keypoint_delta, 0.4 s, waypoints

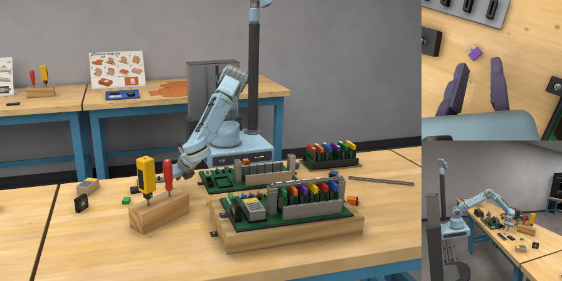R -138 648 1422, -43 76 49, 76 1 65, 31. Base. Camera 686, -1 33 94, 100 2 0

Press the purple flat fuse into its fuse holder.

R540515522444462442406462470
